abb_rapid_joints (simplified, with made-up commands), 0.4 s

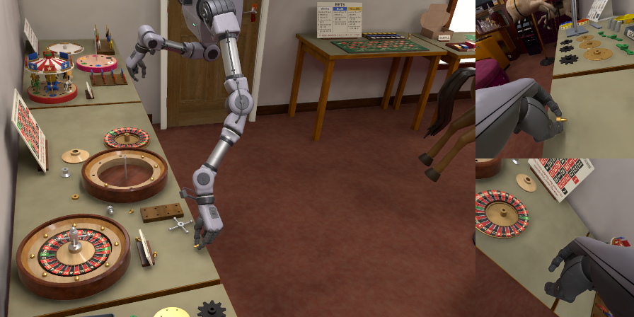R joints -30 11 138 0 -90 0, 242 -333 230, -32 -20 -93, 94 4 -33, 10, tips 15 29 124, 22 64 126, 5 44 74, -11 40 66, -27 38 59. L joints -12 35 49 -7 -37 132, 229 713 25, 33 7 -94, 37 -93 6, 1, tips 14 -33 124, 21 -55 125, 5 -44 66, -12 -41 58, -27 -38 54. Torso joints 658. Base. Camera 611 1857 1078, -34 -79 -50, -93 35 9
T_ROB_R: MoveAbsJ [-29.6,11.4,137.8,-0.4,-90.3,-0.3], v10, fine, tool0;
T_ROB_R: g_MoveTo 9.8;
T_ROB_R: Set_thumb [15.2,29.0,124.4];
T_ROB_R: Set_index [21.9,64.0,126.1];
T_ROB_R: Set_middle [5.0,43.7,73.9];
T_ROB_R: Set_ring [-11.3,40.1,65.7];
T_ROB_R: Set_little [-27.1,37.8,59.4];
T_ROB_L: MoveAbsJ [-12.4,34.9,48.8,-6.8,-36.9,132.1], v10, fine, tool0;
T_ROB_L: g_MoveTo 1.0;
T_ROB_L: Set_thumb [13.9,-33.4,124.0];
T_ROB_L: Set_index [21.1,-55.3,125.3];
T_ROB_L: Set_middle [5.0,-43.7,66.3];
T_ROB_L: Set_ring [-11.6,-40.9,57.7];
T_ROB_L: Set_little [-27.2,-37.9,53.9];
Set_torso [658.2];
Set_base [0.0,0.0,0.0];

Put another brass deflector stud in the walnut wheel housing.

T_ROB_R: MoveAbsJ [-29.6,11.7,137.8,-0.3,-90.3,-0.2], v10, fine, tool0;
T_ROB_R: g_MoveTo 10.2;
T_ROB_R: Set_index [22.5,64.0,126.1];
T_ROB_R: Set_middle [5.0,43.7,73.7];
T_ROB_R: Set_ring [-11.5,40.0,65.3];
T_ROB_R: Set_little [-27.2,37.9,59.3];
T_ROB_L: MoveAbsJ [-25.6,40.6,73.3,-7.8,-50.7,132.0], v300, fine, tool0;
T_ROB_L: g_MoveTo 0.4;
T_ROB_L: Set_thumb [16.9,-42.2,122.1];
T_ROB_L: Set_index [20.7,-48.1,123.0];
T_ROB_L: Set_middle [5.0,-44.7,63.8];
T_ROB_L: Set_ring [-11.5,-41.6,56.3];
T_ROB_L: Set_little [-27.2,-38.9,52.0];
Set_base [0.0,-0.1,0.0];
